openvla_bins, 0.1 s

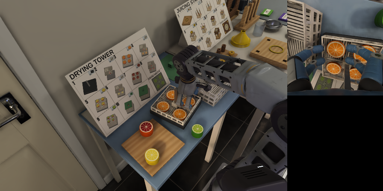R 197 15 899, 20 54 82, -45 79 -41, 53, tips 19 -35 134, 18 34 134, -18 34 134, -18 -35 134. Camera 1538, -9 -68 -73

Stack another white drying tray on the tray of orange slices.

130 116 121 127 129 130 107 128 128 128 128 128 128 128 128 128 128 128 128
